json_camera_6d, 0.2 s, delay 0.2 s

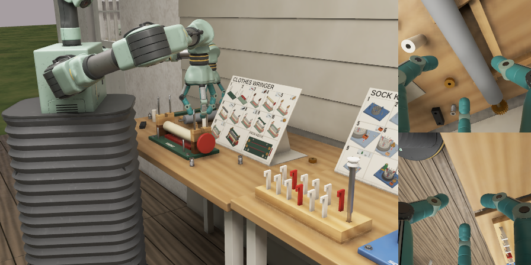R 5 -66 1375, 3 96 28, 94 7 -33, 50, tips 0 -33 146, 28 17 147, -28 16 146. L 56 -151 2087, 2 96 28, -48 -23 84, 80, tips 0 48 147, 42 -24 146, -41 -24 147. Base. Camera 566, -3 -96 -28
{"right": {"position": [0.005, -0.066, 1.375], "rotation": [0.335, -0.273, 0.902, 0.942, 0.067, -0.329], "gripper": 0.050, "thumb": [0.000, -0.033, 0.146], "index": [0.028, 0.017, 0.147], "middle": [-0.028, 0.016, 0.146]}, "left": {"position": [0.056, -0.151, 2.087], "rotation": [-0.875, 0.153, -0.460, -0.484, -0.233, 0.843], "gripper": 0.080, "thumb": [0.000, 0.048, 0.147], "index": [0.042, -0.024, 0.146], "middle": [-0.041, -0.024, 0.147]}, "base": [0.000, 0.000, 0.000]}

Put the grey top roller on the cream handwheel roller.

{"right": {"position": [0.004, -0.063, 1.371], "rotation": [0.320, -0.274, 0.907, 0.947, 0.064, -0.315], "gripper": 0.050, "thumb": [0.000, -0.033, 0.146], "index": [0.028, 0.017, 0.146], "middle": [-0.028, 0.017, 0.146]}, "left": {"position": [0.070, -0.126, 2.104], "rotation": [-0.875, 0.163, -0.456, -0.484, -0.234, 0.844], "gripper": 0.081, "thumb": [0.000, 0.048, 0.147], "index": [0.042, -0.024, 0.146], "middle": [-0.042, -0.025, 0.147]}, "base": [0.000, 0.000, -0.001]}
